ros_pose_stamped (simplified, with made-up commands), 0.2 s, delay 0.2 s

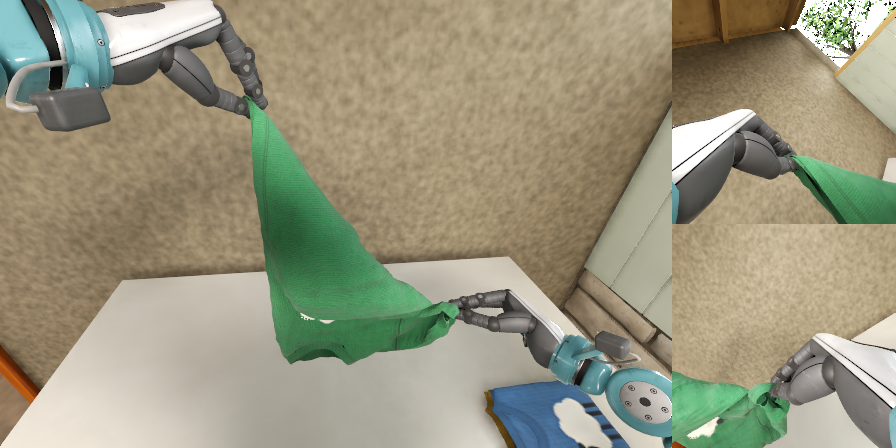R 451 -238 1120, 34 93 -15, 94 -35 0, 0, tips 15 37 125, 22 49 125, 4 46 124. L 482 48 1431, 54 -46 -71, -54 45 -71, 0, tips 15 -40 125, 22 -51 126, 8 -52 126. Base. Head -6 32. Camera 127 -9 1491, 85 -9 -52, -10 -99 0
right_pose: {position: {x: 0.4507, y: -0.2375, z: 1.1201}, orientation: {x: -0.623, y: -0.431, z: -0.535, w: 0.374}}
right_gripper: {position: 0.0000}
right_thumb: {thumb_x: 0.0146, thumb_y: 0.0372, thumb_z: 0.1251}
right_index: {index_x: 0.0216, index_y: 0.0492, index_z: 0.1253}
right_middle: {middle_x: 0.0040, middle_y: 0.0464, middle_z: 0.1238}
left_pose: {position: {x: 0.4819, y: 0.0477, z: 1.4315}, orientation: {x: -0.390, y: 0.837, z: -0.349, w: 0.159}}
left_gripper: {position: 0.0000}
left_thumb: {thumb_x: 0.0152, thumb_y: -0.0398, thumb_z: 0.1249}
left_index: {index_x: 0.0217, index_y: -0.0510, index_z: 0.1259}
left_middle: {middle_x: 0.0083, middle_y: -0.0516, middle_z: 0.1255}
base: {forward: 0.0000, left: 0.0000, turn_left: 0.000}
head: {pan: -0.100, tilt: 0.550}

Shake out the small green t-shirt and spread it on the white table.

right_pose: {position: {x: 0.4506, y: -0.2378, z: 1.1205}, orientation: {x: -0.624, y: -0.432, z: -0.534, w: 0.373}}
right_gripper: {position: 0.0005}
right_thumb: {thumb_x: 0.0196, thumb_y: 0.0712, thumb_z: 0.1081}
right_index: {index_x: 0.0186, index_y: 0.0272, index_z: 0.1143}
right_middle: {middle_x: 0.0050, middle_y: 0.0393, middle_z: 0.1198}
left_pose: {position: {x: 0.4818, y: 0.0478, z: 1.4312}, orientation: {x: -0.390, y: 0.837, z: -0.349, w: 0.158}}
left_thumb: {thumb_x: 0.0202, thumb_y: -0.0763, thumb_z: 0.1054}
left_index: {index_x: 0.0182, index_y: -0.0251, index_z: 0.1119}
left_middle: {middle_x: 0.0052, middle_y: -0.0392, middle_z: 0.1183}
base: {forward: -0.0001, left: -0.0001, turn_left: 0.000}
